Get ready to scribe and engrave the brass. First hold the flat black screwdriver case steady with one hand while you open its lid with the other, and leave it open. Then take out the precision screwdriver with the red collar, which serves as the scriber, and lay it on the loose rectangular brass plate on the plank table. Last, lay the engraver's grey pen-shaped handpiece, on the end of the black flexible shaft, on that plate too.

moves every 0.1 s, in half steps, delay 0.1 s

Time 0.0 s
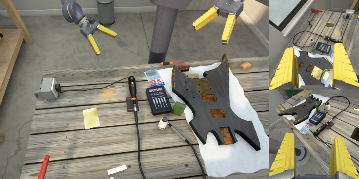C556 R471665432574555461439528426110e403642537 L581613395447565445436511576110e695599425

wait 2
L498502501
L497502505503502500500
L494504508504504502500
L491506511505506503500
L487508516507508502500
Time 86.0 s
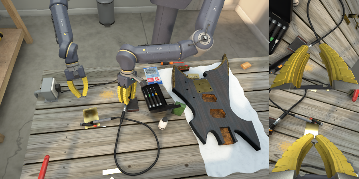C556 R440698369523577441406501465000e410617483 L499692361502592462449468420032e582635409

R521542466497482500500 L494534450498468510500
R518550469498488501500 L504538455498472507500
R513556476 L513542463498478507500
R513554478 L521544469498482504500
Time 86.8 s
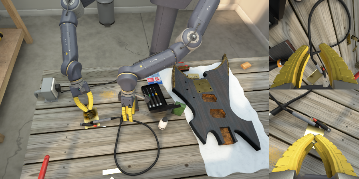C556 R447716359530577443411500453000e424634471 L504708346507593463481465408032e571638415

hold
R500500500
hold
hold
R501502502 L501504502
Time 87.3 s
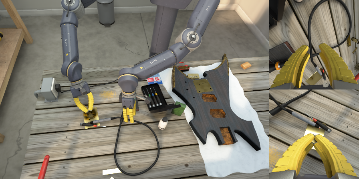C556 R446716359530577443411500454000e424634471 L504709346507592463481464408032e571638415

L503508500
R503506500 L504516499
R502508499 L504520499
R504510499 L506526500
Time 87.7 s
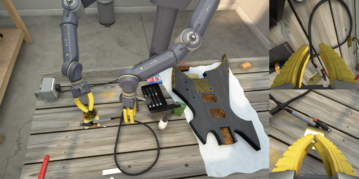C556 R447717359530577443411500454000e425635471 L505711346507593463481464408032e571640415

R504510499 L506530498500502500488
R504510499 L506530498
R502510499 L507524499500502500478
R503508500 L506516500
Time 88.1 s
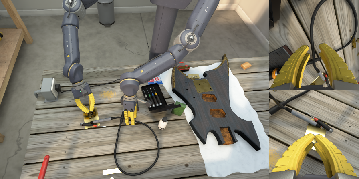C556 R447719359530577443411500454000e426636470 L506716345506593463480465409029e570641417

R503508500 L504512499498500501489
R502508499
R499506498 L500502500500500500500
R500504500
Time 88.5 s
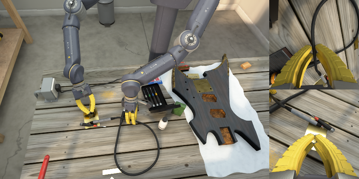C556 R448721359530577443411500453000e427638470 L507719345506592462480464409009e571643417

R498504501
hold
hold
hold
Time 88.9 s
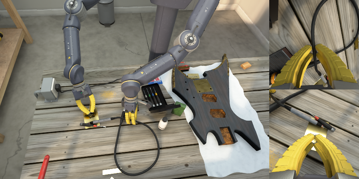C556 R448722359530577443411500454000e427638470 L507719345506592462480464409009e570643417

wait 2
R500504500
R500506500
R500510500
R500512500
hold
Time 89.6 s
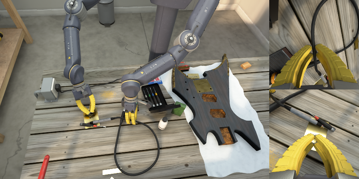C556 R448722359529577443411500454000e427638470 L507719345506592462480464409009e570643417

hold
R502510499
R503510497
R509510495
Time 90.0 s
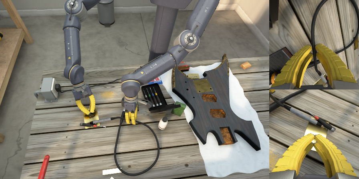C556 R448722359529577443411500454000e427638470 L507719345506592462480464409009e570643417

R514510491
R519510489
R524510488
R527510488
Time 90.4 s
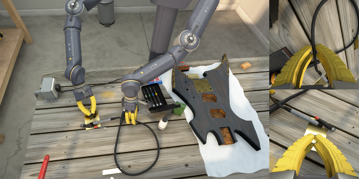C556 R450722357529577443411500454000e429639468 L507719345506592462480464409009e570643417

R525510489
R524510488
R522510489
R521510490
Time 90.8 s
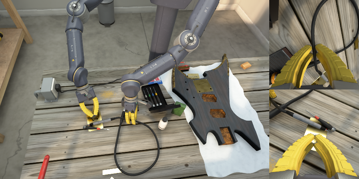C556 R454722355529577443411499454000e431639465 L507719345506592462480464409009e570643417

R516510494
R512510495
R510510497
hold
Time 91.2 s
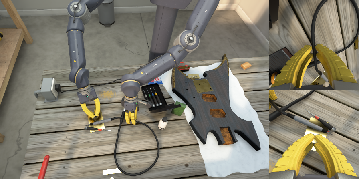C556 R455722354529577443411499454000e432639464 L507719345506592462480464409009e570643417

hold
hold
R506506500 L500502500500500500503
R506502500 L500502500500500500510
R506496500
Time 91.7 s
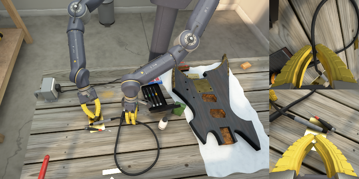C556 R456722353529577443411499454000e432639464 L507719345506592462480464409009e571643417

R504488499499502498500 L500500500500500500517
R500474497499506498500
R499464496500510500500
R498460491500514500500
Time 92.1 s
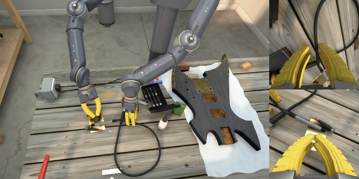C556 R456718353528576442410500456000e430634465 L507719345506592462480464409028e571643417

R500464484502518499500
R498474473502524499500 L500498500
R500484463503528500500 L500496500
R500492456501532502500 L500490503
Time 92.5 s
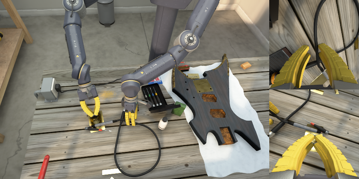C556 R456712349519577439405501470000e431628460 L507719346506592462480464409028e571643417

R497496450501534502500e547484453 L500484506
R499502449501534502500 L498476510
R499500449500534500500 L498470513
R499500459500530500500 L499470511
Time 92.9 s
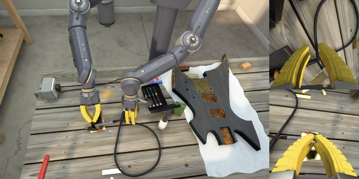C556 R456711339504577437400500493000e442626451 L506715347506592462480464409028e574643415

R499500467501524502500 L499472511
R499502477501516502500 L498480510
R498502486 L500488506
R498502494500504500500 L500496503
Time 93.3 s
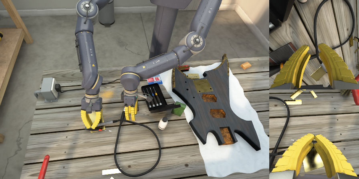C556 R456711333495578437400500508000e449628447 L506710349506592462480464409028e577642414

hold
L500500500
hold
hold
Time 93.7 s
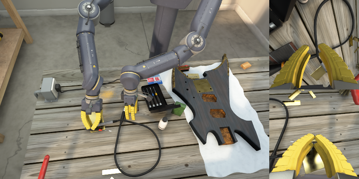C556 R455711332494578437400500509000e450628446 L506709349506592462480464409028e577642413

R503500497
R506502495500498500500
R512506490500496500500
R514508486500494500500
R519510482500494500500
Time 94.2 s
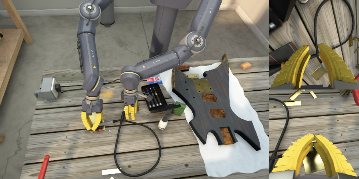C556 R457712331495578437400500508000e452629446 L506709349506592462480464409028e577642413

R519510482500494500500
R520514480500492500500
R516518481498492501500
R514522486498492501500
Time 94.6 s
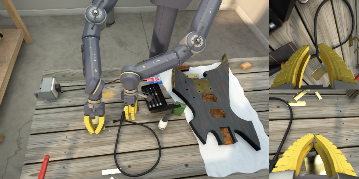C556 R460714327498578437400500503000e459633443 L506709349506592462480464409028e577642413

R509524489500492500500
R506522492500490500500
R509522498500490500500
R506514500498490501500
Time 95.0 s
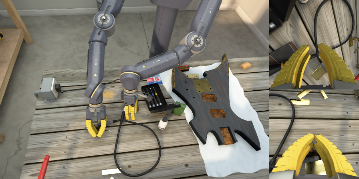C556 R463719325503578437400500496000e470639441 L506709349506592462480464409028e577642414

R504508505498488501500
R502502506500486500500
R502500509501486502500
R504500507501488502500
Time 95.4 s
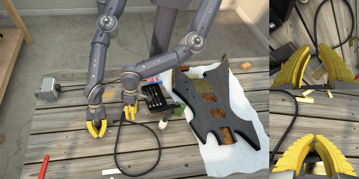C556 R464721326509578438401500486000e472641441 L506709349506592462480464409028e577642413

R499500508500488500500
R502502506502490499500
R501502504502494499500
R504500502
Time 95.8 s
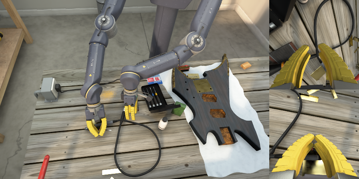C556 R464721327513578439402500479000e472641441 L506709349506592462480464409028e577642414

hold
hold
R500500500
hold
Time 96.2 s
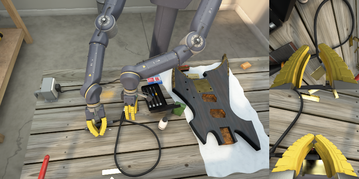C556 R465721327514578439402500478000e471641442 L506709349506592462480464409028e577642413

hold
R501500502500498500500
R503500503
R504502505501498502500
R502500506503498500500
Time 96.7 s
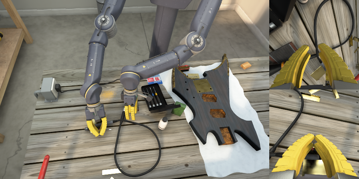C556 R465721328514578439403500478000e469641442 L506709349506592462480464409028e577642413

R504500505503496500500
R503500503
R504500502
hold
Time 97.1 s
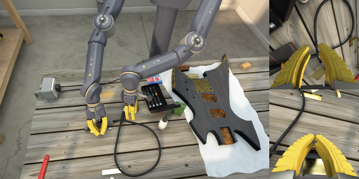C556 R466721329515579441403500476000e468641443 L506709349506592462480464409028e577642413

hold
hold
R499498498500502500500 L496494501500502500500
R500496497499504498500 L490488503500504500500
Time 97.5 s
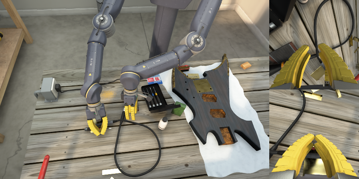C556 R466721329515579441403500476000e468641443 L506709349506592462480464409028e577642413

R499492496497508500500 L483478504500506500500
R495488494497510500500 L477470507500508497500
R492480494497512500500 L472460510500512497500
R493472498497514500510 L470456514500514497500
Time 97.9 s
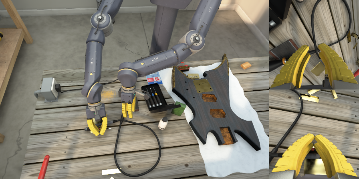C556 R465718327511578439401500483000e464639443 L501703351505592462474464410028e574639413

R487464506497514500506 L477458522499518496500e504480489
R480458514500514500509 L486462533499524496500
R475452526500516500500 L501464541499528493500
R471446537499518498511 L508468550499532490500
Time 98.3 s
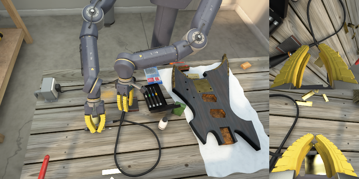C556 R461710330503577437400499494012e451629446 L498694357501592461458465416028e578636410

R460446549499520498500 L511470556501534489500
R455444556500520497510 L515472558501536489500
R455448564500520497500 L516472557501536489500
R451452572500520500510e426450555 L518472558500536487504
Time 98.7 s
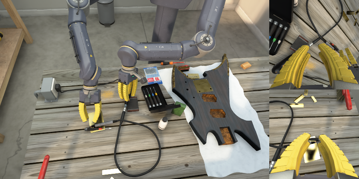C556 R452698342495577436400500508026e434617455 L501688369498592460436468430028e587637407

R450460581500518500500e428456561 L516474557500536487500
R448466588502516499511 L519478554498536488510
R446472595502516499500 L520482551497536490500
R448476596502514499511 L520486546494536490505
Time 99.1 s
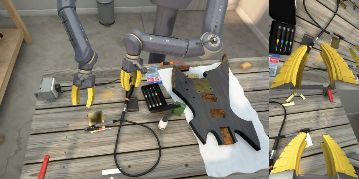C556 R442691360487576437402500520048e418609469 L504683381494591459418472451039e594635405

R449478598502514499500 L522490542491536489500
R445478599500514500512e445476583 L524494540489536491505
R445476599500514500500 L524496540491536492500
R448478599502514499513 L522496539491536492505
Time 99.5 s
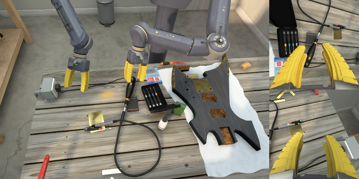C556 R431685380481576438404500529070e406605487 L509681390489588454406475476052e601636403

R448480599503514500500 L522496539491536492500
R446478598503514500505 L522496539489534491505
R450478592502514499500e470482588 L524496540488534492500
R453482584502512499500 L522494539489536493506
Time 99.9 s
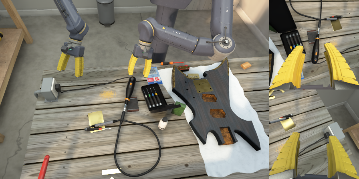C556 R420681401475576440408500539085e398602507 L514680398481585451402480503064e607636402

R463486565501508502500 L525496539489536493500
R475490545501506502500 L522496539491534492505
R487496524 L521496540489534491500
R492498509502502499500 L522496539488536492506e528506500
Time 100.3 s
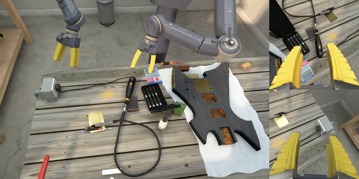C556 R414678411472576442410500543085e396601517 L519679406473582450405487530077e614636402

R497500503 L525496539489536493500e533508501
L524496540489534493500e530504501
L521496537491534492500e526498499
L518496534491530492500
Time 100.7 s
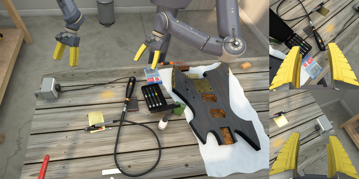C556 R414678412472577442410500543085e396600518 L523678415464580451416495554083e620637402

L516496526493524495500
L511498519495518497500
L506500510497510497500
L501500504499504498500
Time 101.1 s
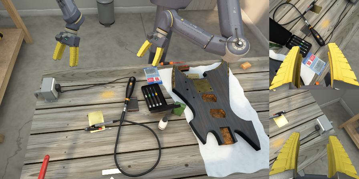C556 R414678411472577442410500543085e396600518 L526678419460579453424500564083e623637402

hold
L500500500
hold
hold
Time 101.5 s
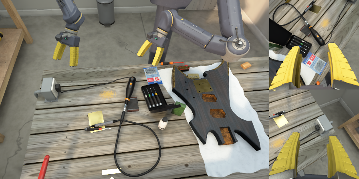C556 R414678411472577442410500543085e396600518 L526678419460579453424500565083e623636402

hold
hold
hold
hold
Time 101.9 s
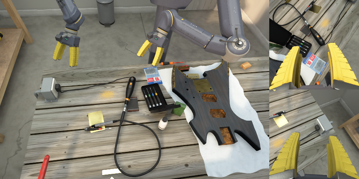C556 R414678411472577442410500543085e396600518 L526678419460579453424500565083e623636402

done
